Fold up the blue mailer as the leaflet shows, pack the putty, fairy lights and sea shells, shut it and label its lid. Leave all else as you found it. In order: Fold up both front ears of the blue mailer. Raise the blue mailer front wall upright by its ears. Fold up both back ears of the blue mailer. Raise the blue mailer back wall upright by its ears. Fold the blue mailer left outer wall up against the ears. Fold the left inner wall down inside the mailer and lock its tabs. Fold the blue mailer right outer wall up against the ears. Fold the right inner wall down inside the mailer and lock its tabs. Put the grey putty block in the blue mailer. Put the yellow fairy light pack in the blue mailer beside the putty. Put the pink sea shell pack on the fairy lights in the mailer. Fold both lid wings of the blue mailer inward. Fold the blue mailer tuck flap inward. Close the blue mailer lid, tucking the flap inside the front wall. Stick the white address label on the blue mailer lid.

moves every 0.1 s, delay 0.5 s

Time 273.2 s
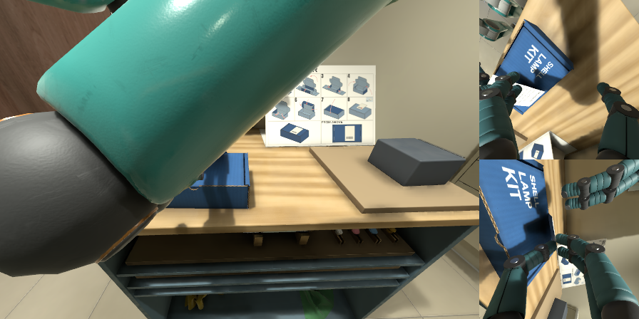C531 R487534319503538593501407538000t500489644i512502645m488503645e542469287 L460533342508599489437514576121t500570645i512432647m488432647e417468284 E500531

R500508500483500501500e515494504 L503504500
R500505500489500500500 L502503500
R500502500496500500500
hold
Ri500496498
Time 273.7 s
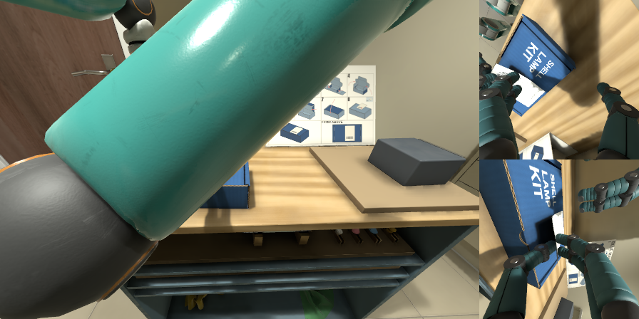C531 R487541316503545589501411545000t500489644i512502645m488503645e541472286 L461536342508599489437514576121t500570645i512432647m488432647e418470285 E500531

R500499500
hold
R500499500
hold
hold
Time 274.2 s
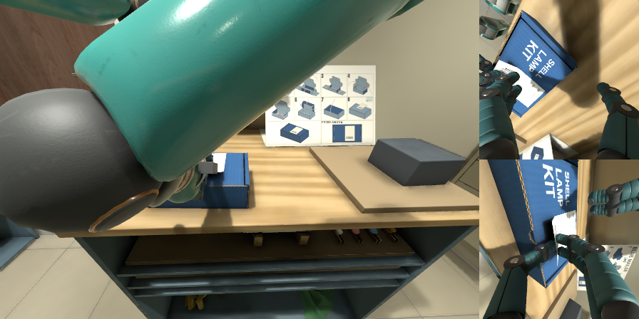C531 R487544316503559581502419559000t500488644i512502645m488503645e546471287 L462537342508599489437514576121t500570645i512432647m488432647e419470285 E500531

hold
L516509496
L532518493e516507504
R501500500 L533523493
L523521496
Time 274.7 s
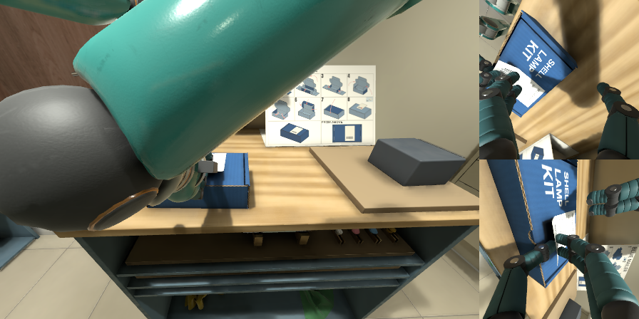C531 R487544316503559581502419559000t500488644i512502645m488503645e546470287 L462537342508599489437514576121t500570645i512432647m488432647e419470285 E500531

L512519498
L504514499
L500511500
L500511500
L500509500
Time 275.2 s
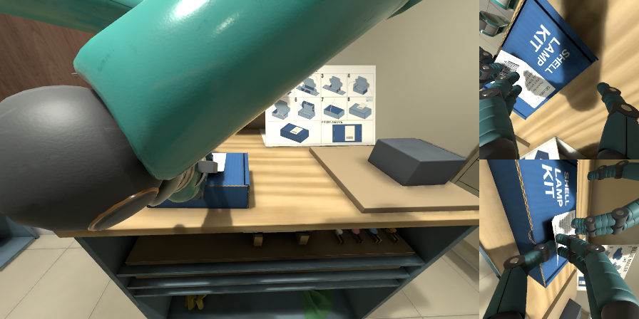C531 R487544316503559581502419559000t500489644i512502645m488503645e546470287 L472543340508599489437514576121t500570645i512432647m488432647e424473286 E500531

hold
Li500502501m500503501
R499499500 Li500503501m500504501
Rt500504499i500497499m500498500 Lm500505501
R499498500t500501500i500499500m500499500
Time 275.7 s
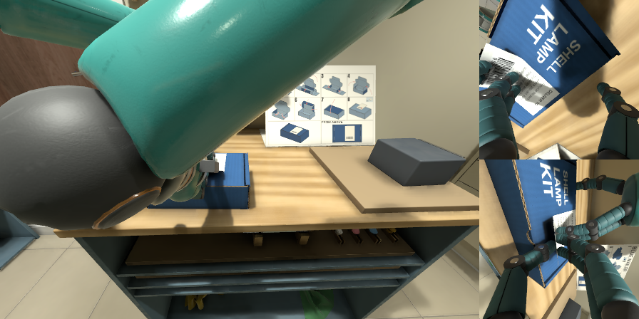C531 R487544316503559581502419559000t500488644i512502645m488503645e546470287 L475550339509599489437515576122t500570645i512431646m488430646e428477286 E500531

R499498499t500499500i500501500m500501500 Li500503501m500505501
R499498499501500500500t500498500i500502500m500502500 Li500503502
R499498499t500497500i500504500m500504500 Li500504502m500505502
R499497498501500500500t500497499i500504500m500504500 Lm500506502
R500497497502500500500
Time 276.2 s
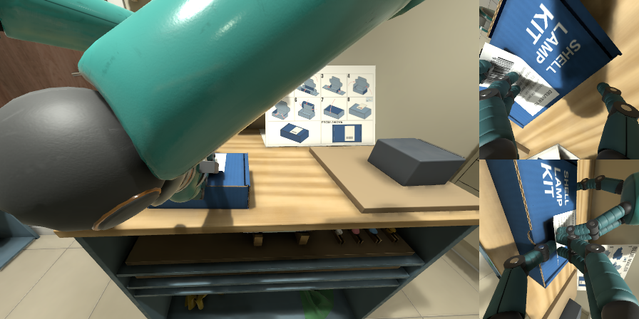C531 R487544316503559581502419559000t500488644i512502645m488503645e546470288 L475550340510599487437516576122t500570645i512431646m488430646e428478287 E500531

R500497496 Lm500506502
R499497495501500500500t500502498
Rt500503498 Li500505502m500507502
Rt500505498
R499499497500499500500t500505498 Li500506502m500508503
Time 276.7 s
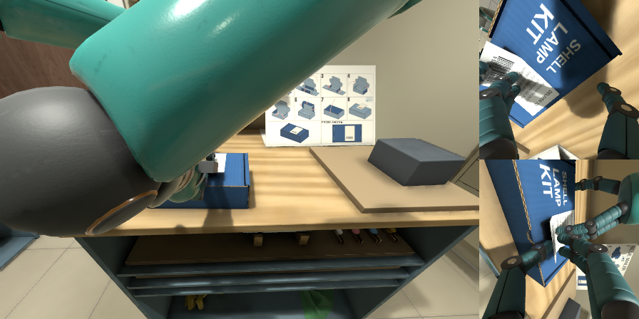C531 R487543316503558582502418558007t500482645i512506645m488506645e545470287 L475550339510599487437517576122t500570645i512431646m488431646e428478287 E500531

Rt500506498 Lm500509503
Li500507502
Rt500505498 Lm500510503
R500498496 Li500507502
R500497494t500505497 Li500507502m500510503
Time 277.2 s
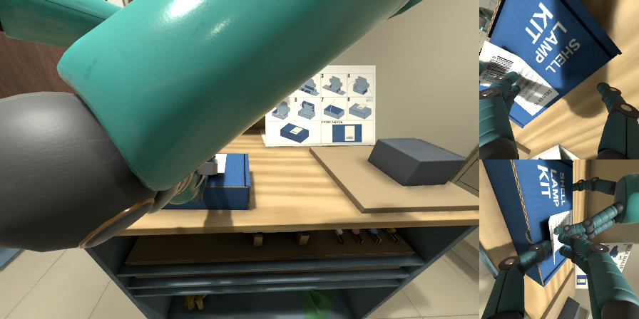C531 R487542315503556583502417556009t500481645i512506645m488507645e545470287 L476550339510599487438517576123t500570645i512430646m488430646e428478286 E500531

R499496493t500505497
R499496492 Li500508502m500511503
hold
Lm500512503
Rt500499502i500506501m500505501 Li500508502m500512503
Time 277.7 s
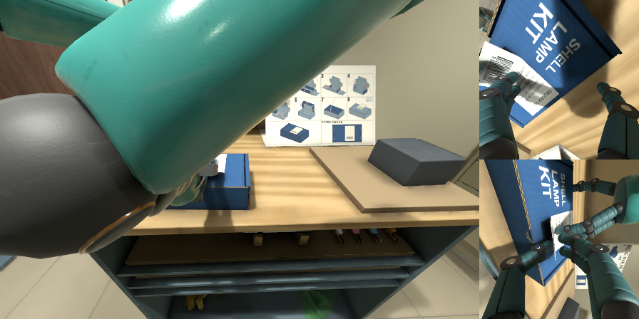C531 R487542315503556583502417556007t500483645i512506645m488507645e545470287 L476550339510599487438517576122t500570645i512431646m488430646e428478286 E500531

Rt500499503i500507501m500506501 Li500508502m500512503
Rt500498503i500507501m500506501 Lm500513503
R500500501
Li500508502
R500501502
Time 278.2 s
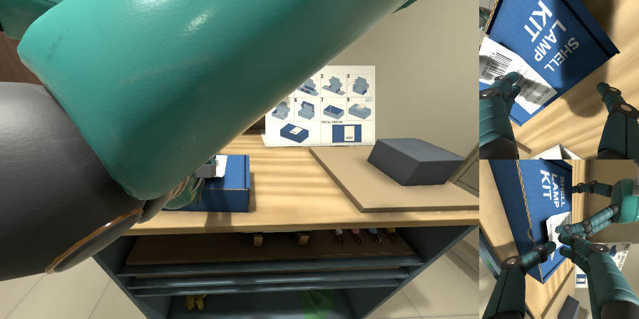C531 R487541312502556583502417556003t500487642i512507645m488507645e545470288 L476550339510599487438516576122t500570645i512431646m488430646e428478287 E500531

R500501502 Lm500513503
hold
Li500508503m500514504
hold
R509498501t500491500i500509500m500509500 L497502502t500491500i500511501m500513501
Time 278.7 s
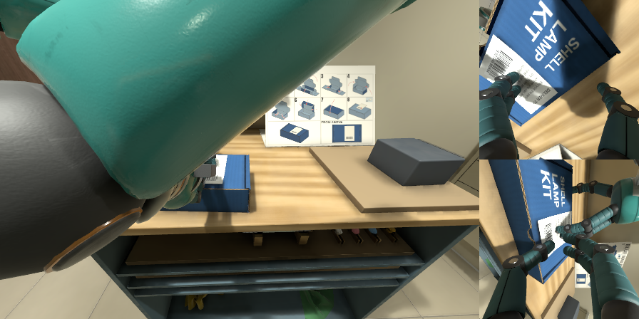C531 R487541312502556583502417556012t500485645i512514647m488514646e545470288 L476550339511599487438517576121t500570645i512432646m488431646e428478287 E500531

R525494502t500483500i500517500m500517500e520489505 L497495502t500488500i500512500
R537491505t500476500i500524500m500524500e530484506 L498488502t500489500m500512500
R539491507t500473500i500527500m500528500e535484505 L501483501t500493500i500510500m500511500
R539493509t500472500i500528500m500529500e536486502 L502484500503503501500t500495500i500511500m500511500
R538494513t500478500i500522500m500522500e537487500 L504489499505508500500t500496500i500511500m500511500
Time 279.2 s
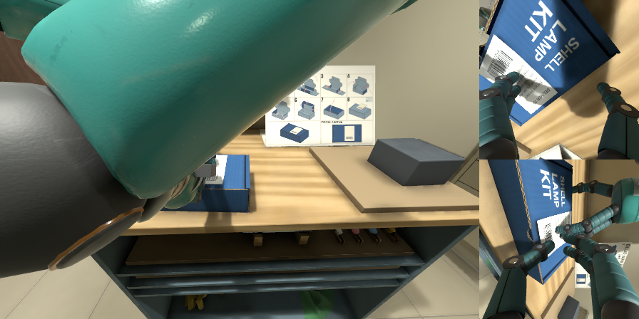C531 R487541313502556583502417556012t500485645i512514647m488514646e545470288 L476550339511599487438517576121t500569645i512432647m488431647e428478287 E500531

R537495516e537487498 L505493499506512500500t500494500i500511500m500511500
R538497516t500493499e536487497 L506496499507514501500t500493500i500511500m500511500
R539497516t500494499e536487495 L507496499507514501500t500491500i500512500m500512500
R538496517e536487493 L508496498507514500500t500491500i500512500m500512500
R538494517e535487490 L508495499508515500500t500491500i500512500m500512500
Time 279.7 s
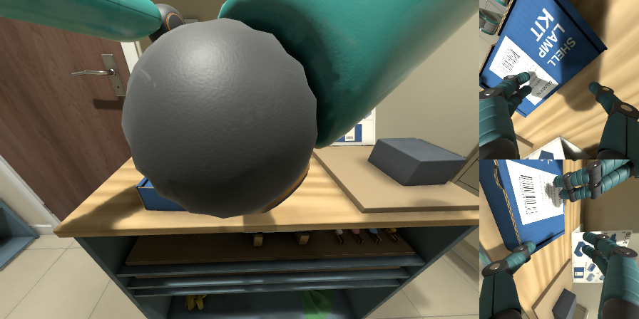C531 R507537316502556583502417556082t500450646i512548647m488549647e561463290 L476543339508599491440512579089t500555646i512450647m488450647e426474287 E500531

R537494516e535488488 L507496498508515500500t500492500i500512500m500512500
R537495516t500501500e533489487 L506496498508514500500t500489500i500513500m500513500
R537496516t500502500e532489485 L506497499507514500500t500488500i500513500m500513500
R528497512 L506499498506514501500t500488500i500511500m500507500
R513497506 L504500497504512501500t500488500i500506500m500506500
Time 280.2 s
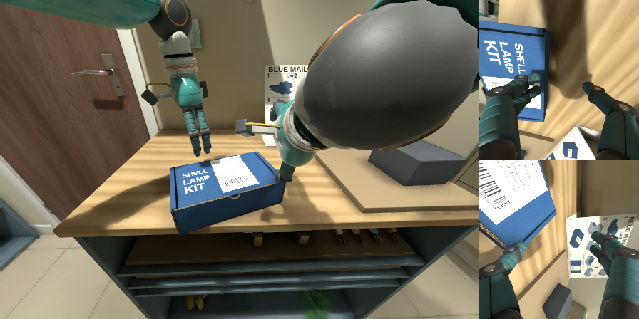C531 R527534325502556583502417556101t500439645i512557647m488557647e581455287 L480540339507600503462500593061t500544646i512466647m488466647e423471286 E500531

L502503496502511501500t500488500i500504500m500504500
L501502497502511502500t500493500m500502500
R500500500 L502502497502510502500t500497499i500504499m500505499
L503502496502510502500t500497500i500501500m500501500
L502502496502510502500t500497499i500502499m500502499
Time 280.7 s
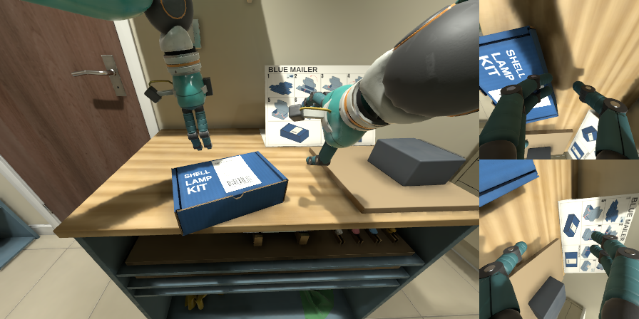C531 R545531332502556583502417556100t500440645i512557647m488557647e598449280 L483538338508599514488487598029t500529646i512483647m488482647e419469285 E500531

L502502497502510501500t500494499i500503499m500503499
L502502497501511501500t500499500i500499500m500499500e499497500
L502503496501511502500t500498499i500501499m500502499
L502502496502510502500t500500501i500498501m500498501
L502502496502510502500
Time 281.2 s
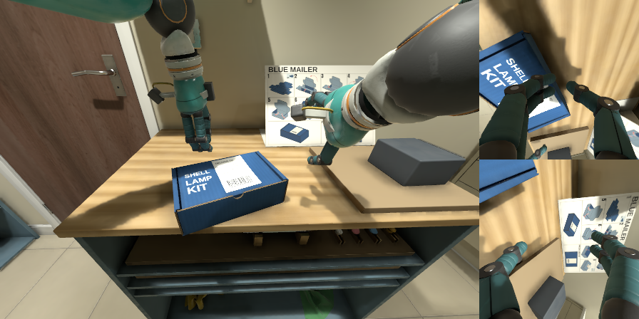C531 R545531332502556583502417556100t500440645i512557647m488557647e599449280 L484539336508598516509483598016t500519645i512487647m488486647e419470285 E500531

L501502497502509501500i500498501
L500503497501506501500i500499500m500499500
L499504497500504501500
L499504496500503501500
L498503496500503500500
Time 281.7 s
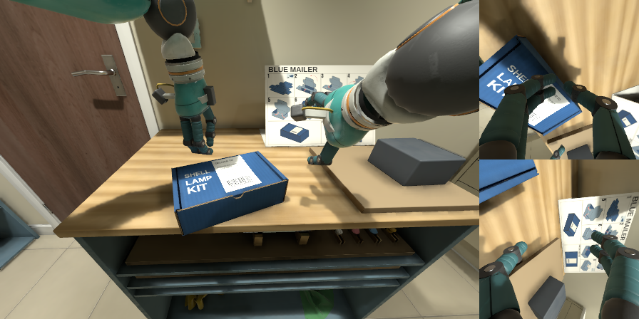C531 R545531332503556583502417556100t500440645i512557647m488557647e599449280 L485540334509598518528480594012t500516645i512487646m488487646e418469285 E500531

L498503497500503500500
L499503497500503501500
L499503497501503501500
L499503497501503501500
L499503497500503500500
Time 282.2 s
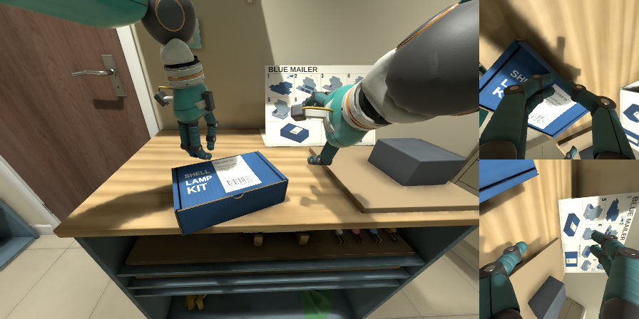C531 R545531332503556583502417556100t500440645i512557647m488557647e599449280 L485542332509598518538480590013t500516646i512486647m488486647e417469284 E500531

L499502497500502500500
hold
hold
hold
hold
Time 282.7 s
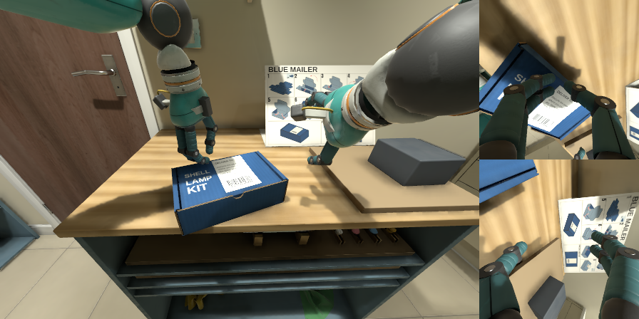C531 R545531332503556583502417556100t500440645i512557647m488557647e599449280 L484544331509598519544479588013t500516646i512486647m488486647e416470284 E500531

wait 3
R510497505 L506499495500493500500
R521494510 L512498490500485500500
R527492513e519490486 L515497488500482500500
R527492513e518489486 L515498488500482500500
R526492512e517491486 L514498488500482500500
R524494511e516494487 L514499487500483500500
R515495507 L517498484500489500500
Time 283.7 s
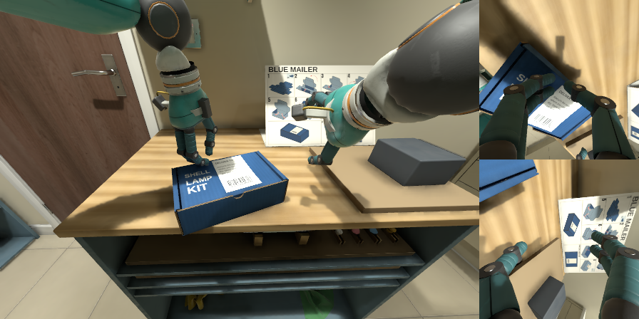C531 R546531333503556583502417556100t500440645i512557647m488557647e601449279 L485544329508598519541479589013t500516646i512486647m488486647e416470284 E500531

L520501481
R500500501 L520502479
L518502480
L512505487
L505509495
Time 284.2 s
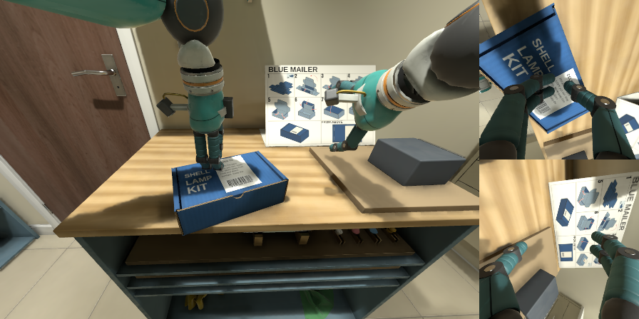C531 R560527339503556583502417556100t500440645i512557647m488557647e611444271 L493542322501598521509479597013t500516646i512486647m488486647e423470286 E500531

L502511499
L501510500
L500506501
L498504505
L494504514i500498501
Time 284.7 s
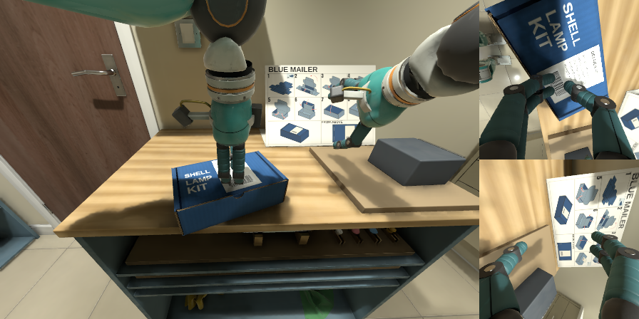C531 R562526340503556583501417556100t500440645i512557647m488557647e611444271 L502544313500598521506479598013t500516646i512486647m488486647e430472288 E500531

L490504522
L488504525m500498501e496497500
L487504525
L487503526i500497502
L487503526m500498502
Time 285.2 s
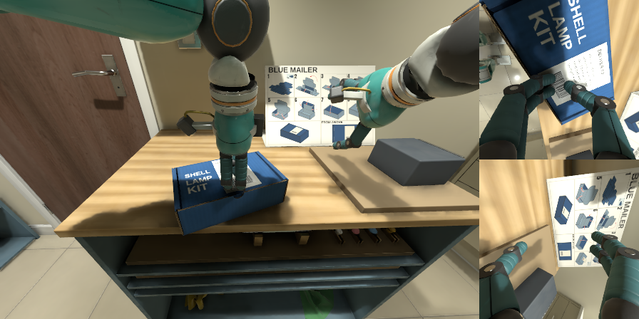C531 R562526340503556583502417556100t500440645i512557647m488557647e611444271 L503547313500598521506479598012t500516646i512487646m488486646e430474288 E500531

L488503526m500498502
L488503524
L491503518i500498501
L494502511
R500500500 L499496503
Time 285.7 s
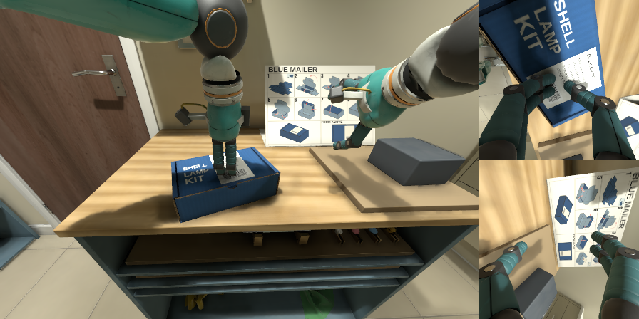C531 R562526340503556583502417556100t500440645i512557647m488557647e611444271 L498546325501598520506480598013t500516646i512486646m488486646e429472288 E500531

L504489496
L517487481m500501500
L529491467i500502499m500501499
L533500459m500501499
L530503461i500503499m500501499
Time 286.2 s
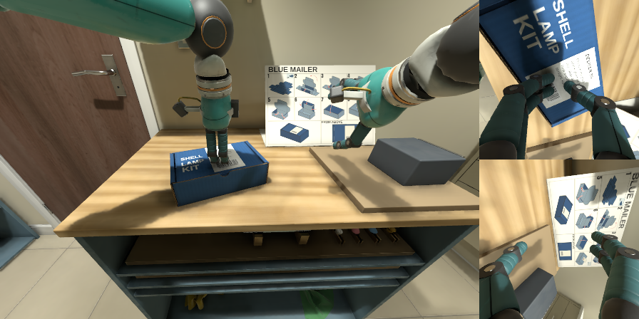C531 R562526340503556583502417556100t500440645i512557647m488557647e611444271 L494546334501598520506480598014t500516646i512485647m488485647e429472288 E500531

L519507474i500502499
L508510489i500501499
L502512497i500501499
L501511498m500497501
L500507501
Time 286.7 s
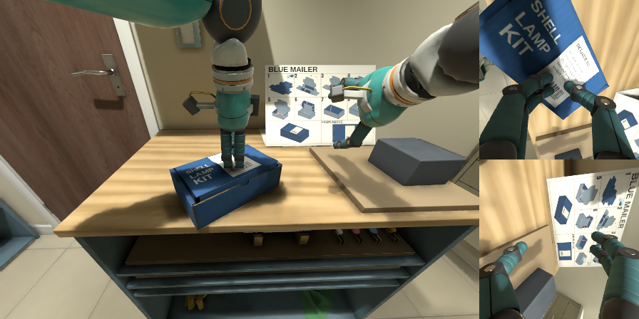C531 R562526340503556583502417556100t500440645i512557647m488557647e612443271 L504542322500598521506479598015t500516646i512483648m488485647e433471289 E500531

L498504505i500498501e499498500
L494503514m500496502
L490503523i500497502m500496502
L488504526
L487504525m500496502
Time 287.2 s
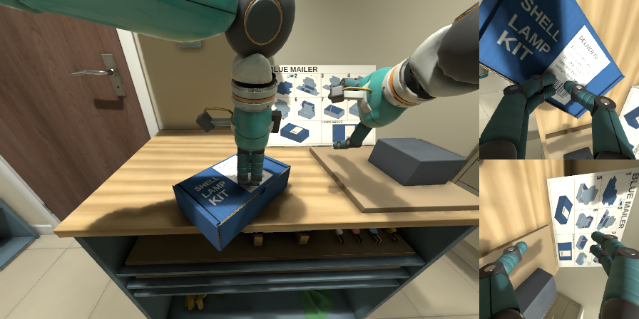C531 R562526340503556583502417556100t500440645i512557647m488557647e612444271 L509546315500598521506479598011t500516646i512488645m488488646e437474289 E500531

L487504526i500498502
L487503526
L487503526
L488504525
L491504519
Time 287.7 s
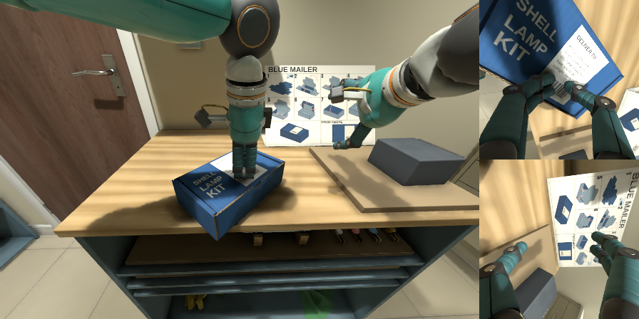C531 R562526340503556583502417556100t500440645i512557647m488557647e611444271 L507546322501598520506480598013t500516646i512486646m488486646e437473289 E500531

L494504512
L496504506
Lm500499501
hold
Li500500501
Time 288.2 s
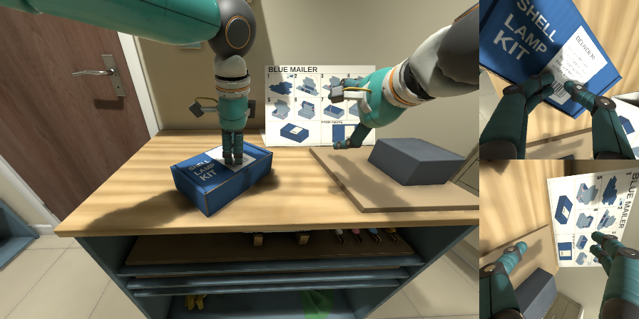C531 R562526340503556583502417556100t500440645i512557647m488557647e611444271 L501546335501598520506480598014t500516646i512485647m488484647e436473289 E500531

L497503502m500499500
L498496503
L500491504500499500500m500499500
L512491510500493500500m500501500
L523497515500488500500i500502499
L519507510500491500500i500503498
